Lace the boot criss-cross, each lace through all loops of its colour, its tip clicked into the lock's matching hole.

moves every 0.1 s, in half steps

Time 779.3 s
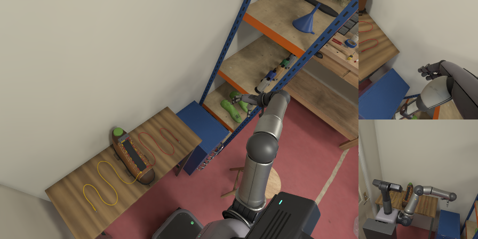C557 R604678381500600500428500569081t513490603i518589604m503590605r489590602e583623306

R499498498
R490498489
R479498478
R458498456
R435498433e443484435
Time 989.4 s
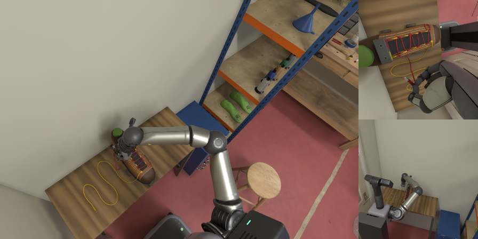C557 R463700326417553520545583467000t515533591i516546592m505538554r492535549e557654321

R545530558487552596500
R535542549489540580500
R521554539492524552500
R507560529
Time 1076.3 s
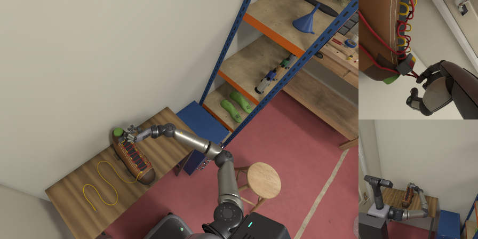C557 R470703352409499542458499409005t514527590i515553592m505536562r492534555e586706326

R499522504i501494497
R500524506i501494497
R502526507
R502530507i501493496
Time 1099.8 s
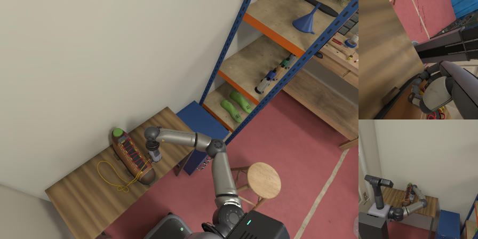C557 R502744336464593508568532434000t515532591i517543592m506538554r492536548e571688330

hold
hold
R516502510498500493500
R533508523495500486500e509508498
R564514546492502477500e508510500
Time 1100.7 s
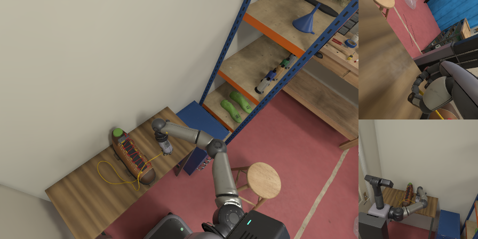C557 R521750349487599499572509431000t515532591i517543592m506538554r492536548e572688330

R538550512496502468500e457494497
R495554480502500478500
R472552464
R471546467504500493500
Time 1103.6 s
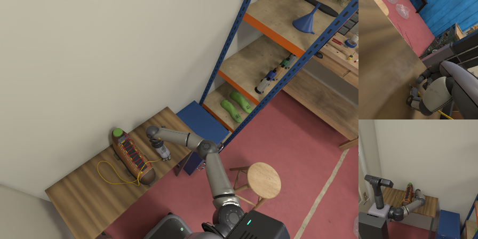C557 R519760344500600500572500431005t515527591i515552592m506537562r492534555e562690329

R480490476
R486494484
hold
hold
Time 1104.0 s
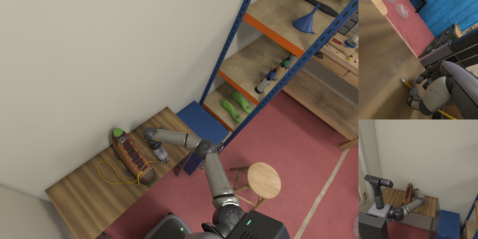C557 R517759342500600500572500431005t515527591i515552592m506537562r492534555e560689329

hold
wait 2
R502506499500494500500
R502512499500488500500
R502518499500486500500
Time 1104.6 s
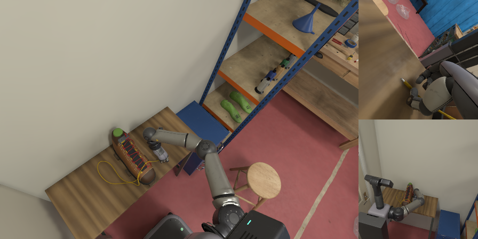C557 R517760341500600500574500433005t515527591i515552592m506537562r492534555e560690329

R502520499
hold
hold
R501502498
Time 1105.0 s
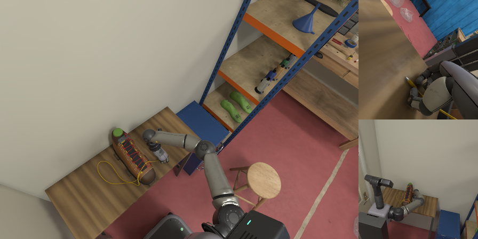C557 R517762342500600500577500436005t515527591i515552592m506537562r492534555e559691328

hold
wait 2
Rt500504500i501496500
Rt500505500i501495500
hold
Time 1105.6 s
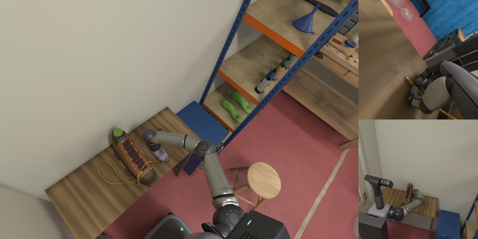C557 R517763342500600500577500436000t515530591i516548591m506537562r492534555e559691328

Rt500503500i500495500
Rt500503500i500496500
Rt500501500i500498500
Rt500502499i500498499
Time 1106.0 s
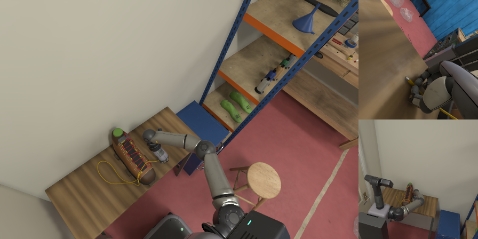C557 R517762342500600500577500436000t515532591i516545592m506537562r492534555e559691328

Rt501504498i501496498m500500497r500500498
hold
Rr500500497
Rt500504498m500500497
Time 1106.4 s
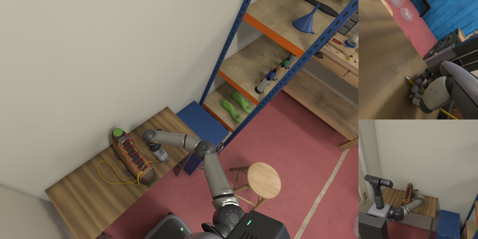C557 R517762341500600500577500436000t515532591i516545592m506537559r492534553e559691328

Rr500500498
Rm500500497r500500498
hold
Rm500500498r500500498
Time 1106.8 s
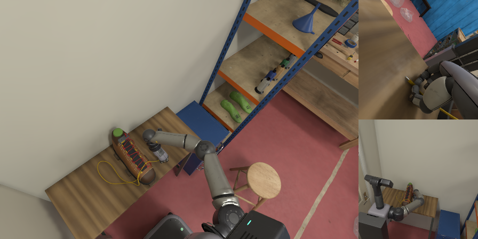C557 R517762341500600500577500436000t515532590i516545592m506537556r492534551e559691328

R501496498
R499478498
R500452500m500501499r500501499
R499408502500492500500e511444507
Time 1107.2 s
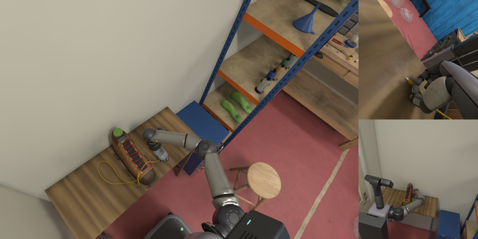C557 R517759342500600500577500436000t515532590i516545592m506537554r492534549e560690328

R500370506501480498500e508410502
R503344519502450501500e495378497
R505334535500420500500i501495498r500501499e492360483
R508336548500396500500e492350469
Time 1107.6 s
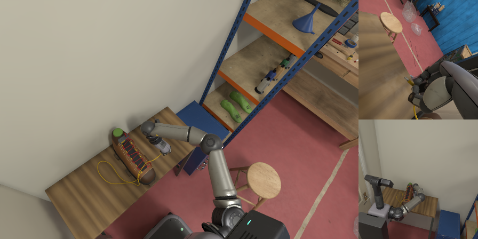C557 R517737345499600500591501459000t515532591i516545592m506538554r492535548e561674328

R510338555501382498500e499348456
R511338553505374495500e511346443
R510332548508372492500e530352436
R509322536515374490500e553368433
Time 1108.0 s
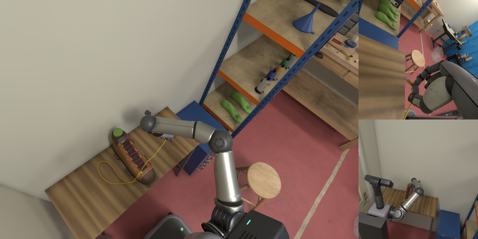C557 R519712354500600502597500522000t515532591i517545592m506538554r492536548e562651321

R506314522522378487500e577390438
R502308507531384485500
R500306494537390485500
R498304485543396487500e607450448
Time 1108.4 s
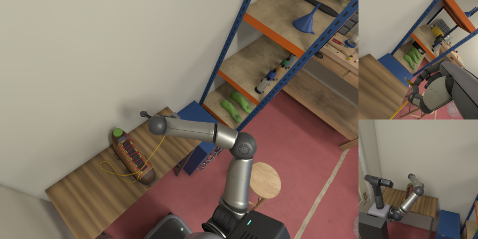C557 R519684356500598518567487573000t515532591i517545592m506538554r492536548e574635312

R497304481545400487500e613472458
R496304478547402488500e613504481
R498304477549404488500e604534505
R500304475550410491500e589556524
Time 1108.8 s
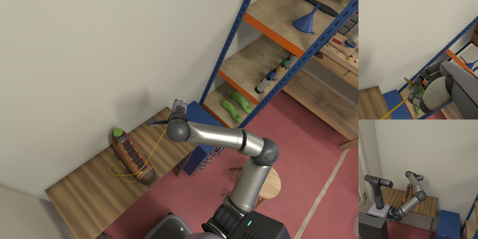C557 R518654354491592539521464591000t514532591i517545592m506538554r492536548e590633307

R504304476552418498500e568564531
R507306473559432505500e547562533
R512308470562446515500e527556532
R516310465565462528500e517540523
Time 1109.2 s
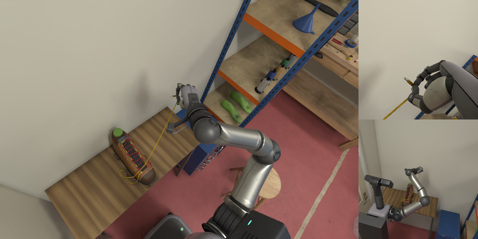C557 R518624350471576558491438578000t514532591i517545592m506538554r492536548e599642312

R519314462568474539500
R520316458569488552500
R519320453571496560500
R517320451571502567500
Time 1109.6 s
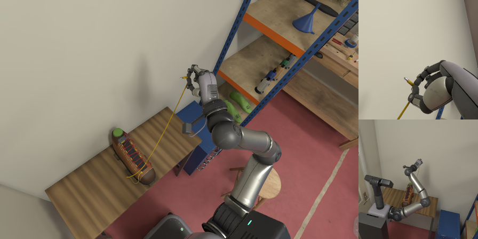C557 R521595345451541577506414550000t514532591i517545592m506538554r492536548e601644312

R513322452572502571500
R512322454572504573500e464476496
R510324455572504573500
R509330457570504571500
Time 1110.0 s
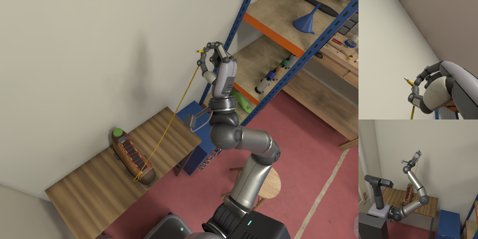C557 R524566339447491584540410516000t514532591i517545592m506538554r492536548e597640311

R507340460567502566500
R503368466556502554500
R498402475543502541500
R495442486
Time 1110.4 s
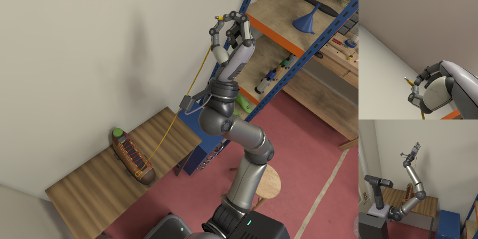C557 R526545333456454577564424491000t514532591i517545592m506538554r492536548e587634309

R496470493515500512500
R497488497
hold
hold
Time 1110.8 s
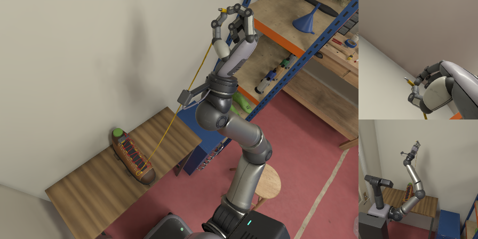C557 R526542333458449575567426487000t514532591i517545592m506538554r492536548e584633308

hold
hold
hold
hold
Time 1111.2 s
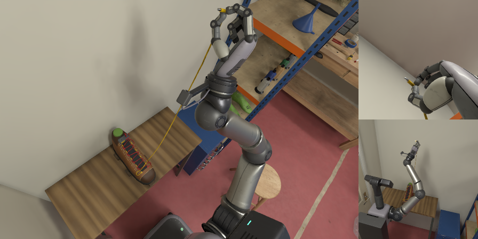C557 R526542333458449575567426487000t514532591i517545592m506538554r492536548e584633308

R497498497
hold
hold
R497500497
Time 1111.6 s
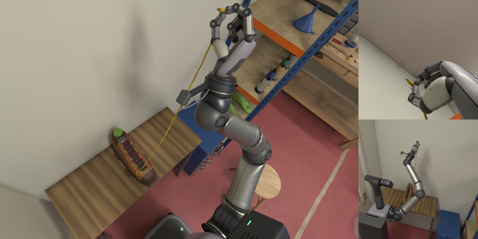C557 R526542333458449575567426487000t514532591i517545592m506538554r492536548e584633308

hold
hold
hold
hold
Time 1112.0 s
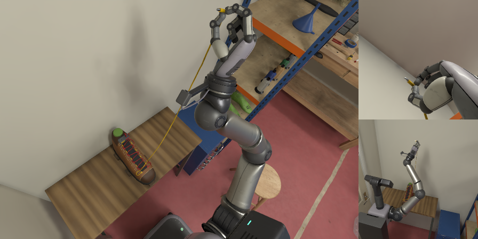C557 R525543333458449575567426487000t514532591i517545592m506538554r492536548e584633308

hold
hold
hold
hold
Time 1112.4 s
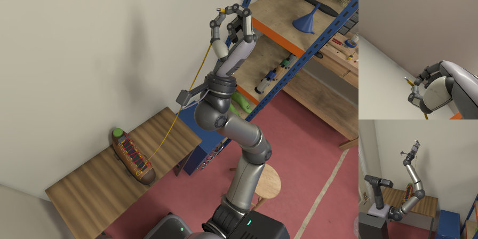C557 R525543333458449575567426487000t514532591i517545592m506538554r492536548e584633308

hold
hold
hold
hold
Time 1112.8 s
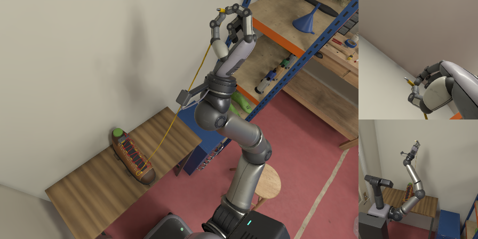C557 R525543333458449575567426487000t514532591i517545592m506538554r492536548e584633308

hold
hold
hold
hold
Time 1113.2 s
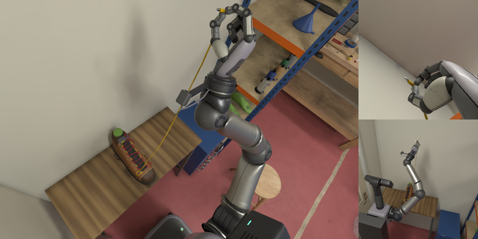C557 R525543333458449575567426487000t514532591i517545592m506538554r492536548e584633308

R499518502495498495500
R500540506490496485500
R506580516483492473500e561544527
R510616525475490460500e583564531
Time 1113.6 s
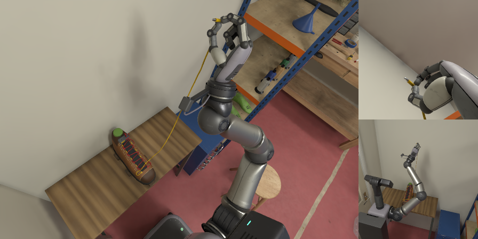C557 R526550335452457577561421493000t514532591i517545592m506538554r492536548e588635310

R510646532470486450500e597580530
R509664536466486443500e601590523
R507674537465484439500
R507678537463484438500
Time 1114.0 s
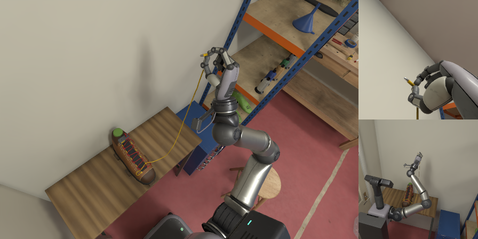C557 R527575341438486578535407512000t514532591i517545592m506538554r492536548e603648314

R506678539461482438500e577600508
R506678539461482438500e565600505
R504678540461482438500
R504678540463482438500
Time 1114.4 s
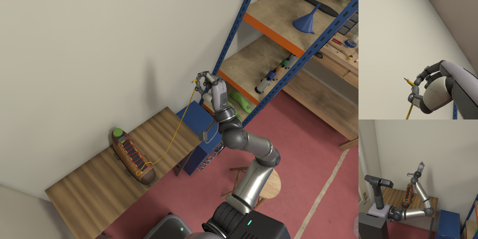C557 R528604347433523571503406533000t514532591i517545592m506538554r492536548e613663315

R504676540463482438500
R504676540463482438500
R503678542463482438500
R501678542463484438500
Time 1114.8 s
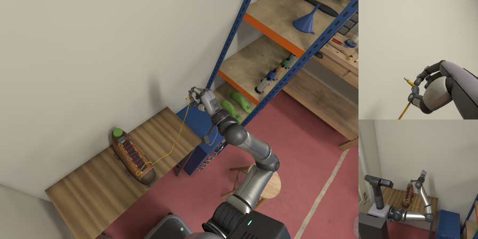C557 R529632354440556558470418549000t514532591i517545592m506538554r492536548e620674314

R498680537464486441500
R496682530466490443500
R493684519468494448500
R490686506473500453500
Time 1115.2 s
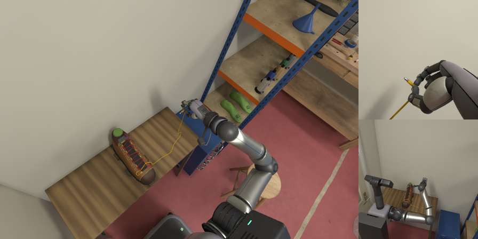C557 R529661358457580543446440559000t514532591i517545592m506538554r492536548e622680312

R484686491480506459500
R481686478487512465500
R478684465491516471500
R475682456494520476500
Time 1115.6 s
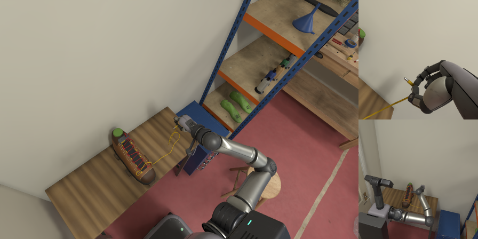C557 R527690355476589538441455567000t514532591i517545592m506538554r492536548e623684312

R468674448497524479500
R458662441501526482500
R440634432505528483500
R421602423509528484500
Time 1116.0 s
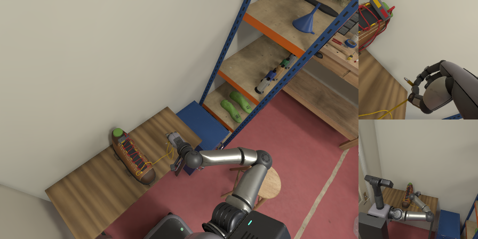C557 R521714346491591541446461575000t514532591i517545592m506538554r492536548e616679317

R408564419510528486500
R398536419513528489500
R393516420513528491500e271444534
R395510420515526492500
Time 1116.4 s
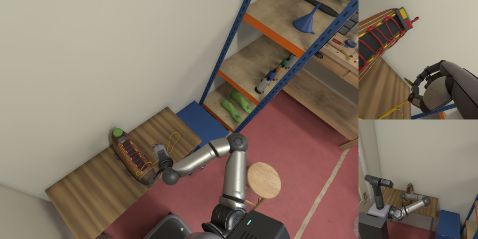C557 R507720335503588547455460580000t514532591i517545592m506538554r492536548e584666328

R409522430510520492500
R428538443508514494500e351502483
R450554464
R466564479
